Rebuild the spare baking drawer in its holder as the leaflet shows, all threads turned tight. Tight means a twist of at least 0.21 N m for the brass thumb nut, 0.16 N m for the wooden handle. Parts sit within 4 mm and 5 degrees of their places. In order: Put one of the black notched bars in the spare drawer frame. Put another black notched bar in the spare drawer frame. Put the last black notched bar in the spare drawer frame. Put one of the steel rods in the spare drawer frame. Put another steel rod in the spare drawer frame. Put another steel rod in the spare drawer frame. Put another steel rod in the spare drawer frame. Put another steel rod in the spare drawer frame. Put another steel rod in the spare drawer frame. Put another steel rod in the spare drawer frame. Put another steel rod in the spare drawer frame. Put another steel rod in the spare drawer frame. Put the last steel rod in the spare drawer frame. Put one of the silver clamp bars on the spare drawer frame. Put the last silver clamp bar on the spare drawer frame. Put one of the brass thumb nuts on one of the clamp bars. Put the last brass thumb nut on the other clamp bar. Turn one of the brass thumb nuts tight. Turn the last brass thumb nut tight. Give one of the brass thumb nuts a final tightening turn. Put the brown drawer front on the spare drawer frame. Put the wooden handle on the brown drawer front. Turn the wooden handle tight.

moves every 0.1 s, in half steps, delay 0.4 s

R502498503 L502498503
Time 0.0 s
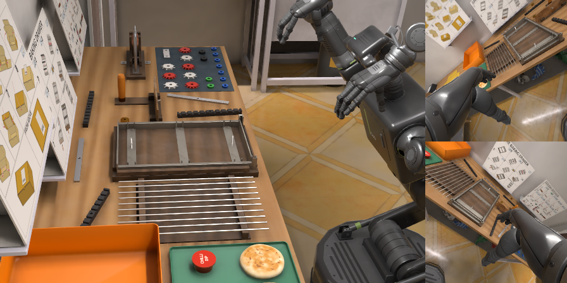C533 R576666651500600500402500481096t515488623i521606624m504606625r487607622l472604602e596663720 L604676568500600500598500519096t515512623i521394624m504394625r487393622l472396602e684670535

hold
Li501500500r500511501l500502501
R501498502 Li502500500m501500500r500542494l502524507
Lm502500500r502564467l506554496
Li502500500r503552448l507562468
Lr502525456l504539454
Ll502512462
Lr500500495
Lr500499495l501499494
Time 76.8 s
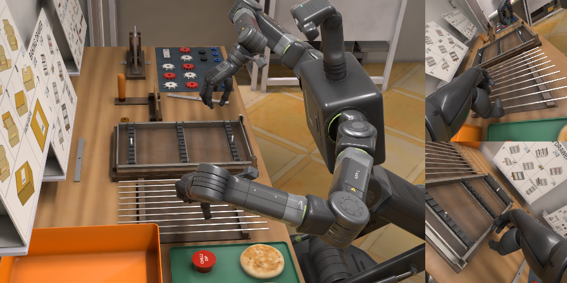C533 R515720649494600498411494455022t515528624i524565625m506565625r490540566l479540559e540678737 L507724522507598520534517407018t517475607i517428608m506457575r490459566l478461560e583703491

R458472606503466498500 L498538497502508499500t500503499i501505498m500500498r500500498l501500499
R457474604503466498500 L502522499t500500499i500503500m500499500r500501500l501500500
R461476593503468498500 L503506500t500496500
R469480575502474499500 Lm500500501r500500501
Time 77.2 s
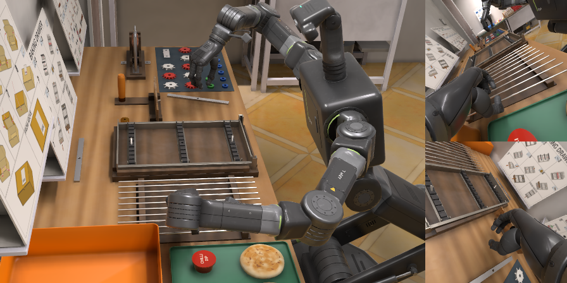C533 R505714671497600498424496435022t515528624i524565625m506565625r490540566l479540559e558690753 L503733518512595527514526404008t517470607i518436608m506457575r490459566l478461560e571706496

R479486552502482499500 Lt500499500i500502499
R491492525 Li500500499
R498496507503498500500 Lt500500499i500501499
Lt500497499i500503499m500500499r500500499l500500499
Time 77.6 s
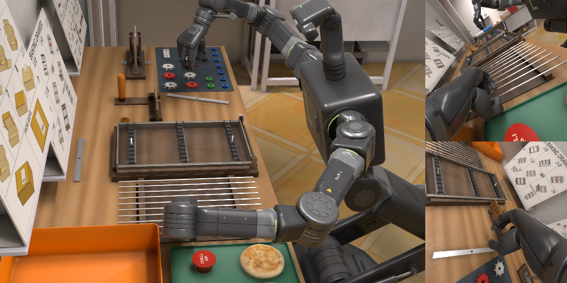C533 R496709692500600499441499419022t515528624i524565625m506565625r490540566l479540559e564693756 L503737518513595527512526404007t517470606i518439608m506456574r490460566l479461559e569708497

Lt501495498i501505498m500500497r500500497l500500497
Lt500500501i500499501m500500499r500500499l500500499
Lt500501501m500500501r500500501l500500501
hold
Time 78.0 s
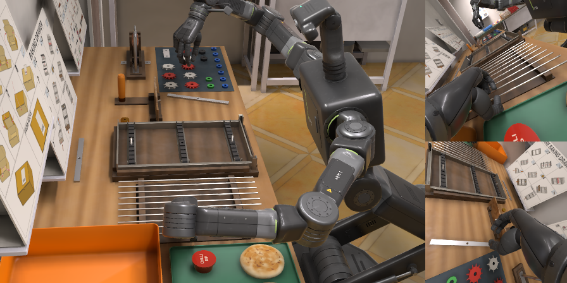C533 R494708696500600500446500416022t515528624i524565625m506565625r490540566l479540559e563693756 L503737518513595527512525404006t517469606i518439607m506457574r490460566l479461560e569708497

R503496500
L501500502
L504510505
L505518506503500500500
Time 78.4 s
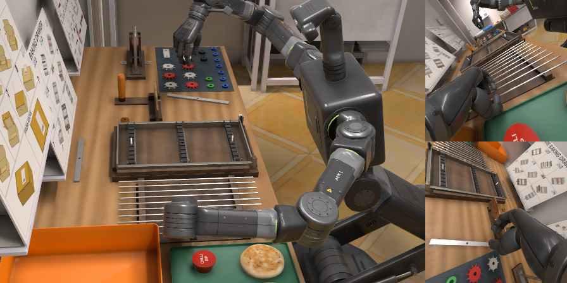C533 R493708696500600500446500416022t515528624i524565625m506565625r490540566l479540559e563693756 L503737518513595527512525404004t518467606i518440608m506457573r490460565l479461559e569708497

L505520506
L505516506
L504508505
hold
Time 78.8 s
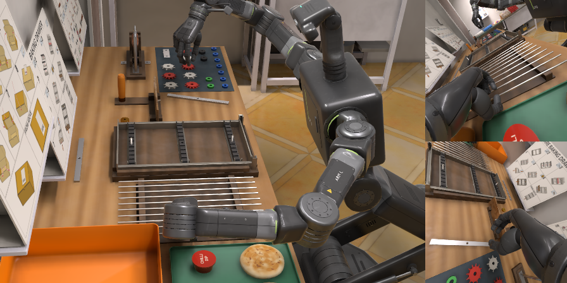C533 R494708696500600500446500416022t515528624i524565625m506565625r490540566l479540559e563693756 L503739519513595527512526404005t518467606i518439608m506457574r490460566l479461559e569709497

hold
Lt500496500i500504500
Lt500495500i500505500
Li501505500
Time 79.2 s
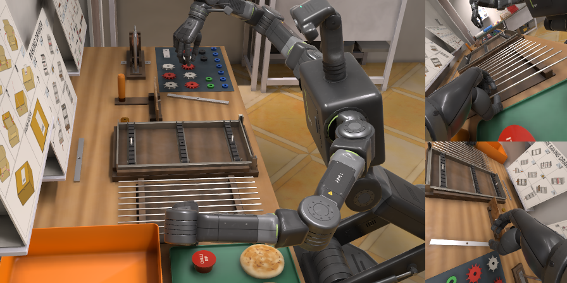C533 R494708696500600500446500416022t515528624i524565625m506565625r490540566l479540559e563693756 L503742520513595528512527404005t518467606i518439608m506457574r490460566l479461559e570710497

Lt500502500i501506500
Li501505500
Li500501499
Lt500497499i500502498m500500499r500500499l500500499
Lt500499500i500501500l500501500
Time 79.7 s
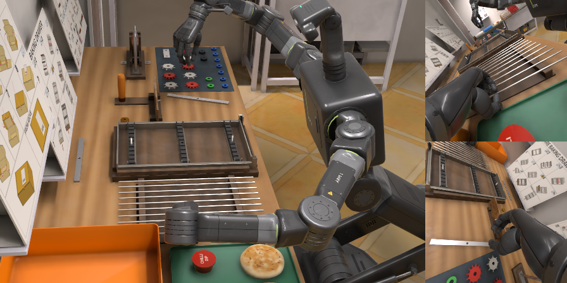C533 R494708696500600500446500416022t515528624i524565625m506565625r490540566l479540559e563693756 L503742519513595528512527404000t518464607i519444608m506457574r490460566l479461559e570710497

Lt500495500i500502500m500500501r500500501
Lt500499500i500499500r500500501
Lt500497498i500502498m500499499r500500499l500499499
Lm500500497r500500497l501500497
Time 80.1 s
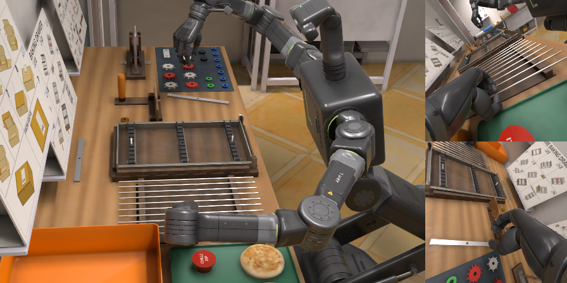C533 R494708696500600500446500416022t515528624i524565625m506565625r490540566l479540559e563693756 L503742520513595528512527404000t518465606i519447607m506457573r490460565l479461559e570710497

L501492502t501496498i501504499l501499497
L503474500m500500497r500500497
L503456500i501504498m500500497r500500497l501500498e496480501
L503446500t500495498m500500497l500500498e496472501
L501442504i500504497m500500497r500500497l500500498e492476503
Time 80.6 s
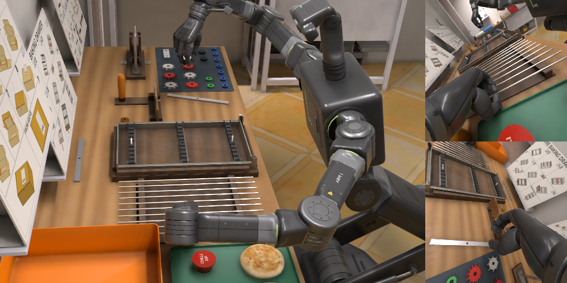C533 R494708696500600500446500416022t515528624i524565625m506565625r490540566l479540559e563693756 L503742520513595528512527404000t517464605i519448607m506457572r490460564l479461558e570710497

L499440516497500500500m500500497l500500498
L496446534m500500497r500499497l500499498
L495464562497500500500
L494484586494500499500i501505497m500499497r500499498l500499498
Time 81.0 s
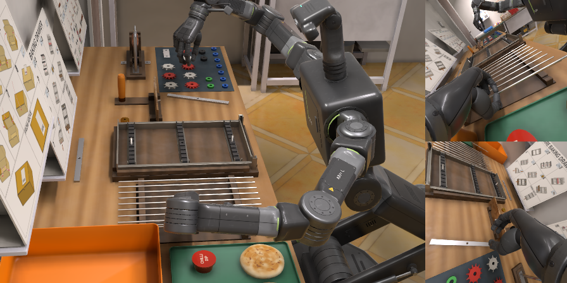C533 R494708696500600500446500416022t515528624i524565625m506565625r490540566l479540559e563693756 L503733520513595528512527404000t518463606i520448608m506457568r490460561l479461555e570707497

L492496600493500501500
L491498609493500501500e483498511
L490498611494500499500m500499499r499499499l500499499e472494516
L490496611494500499500e464496523
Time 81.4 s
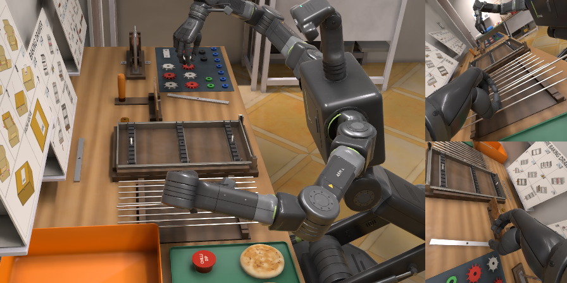C533 R494708696500600500446500416022t515528624i524565625m506565625r490540566l479540559e563693756 L502724529514596526512524404000t518463606i519448608m506457565r490459558l479460553e568704497

L489498613494500502500e458498528
L489498613494498502500r500498499e456494532
L489498613493498501500e449492539
L490496611493500501500e449490545
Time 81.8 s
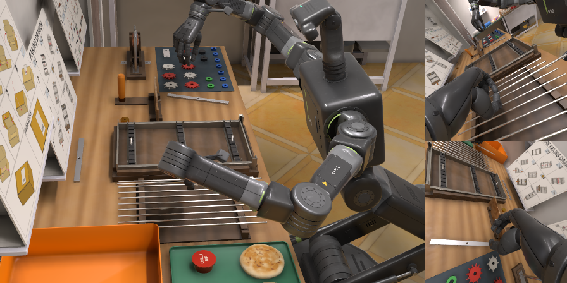C533 R494708696500600500446500416022t515528624i524565625m506565625r490540566l479540559e563693756 L499724551514597521512519403000t518463606i519448608m506455563r490459557l478459551e565704499

L492498610494500499500e448490551
L491496609496500501500e447486556
L489496610494500502500e447486562
L489498610493500501500e446486570
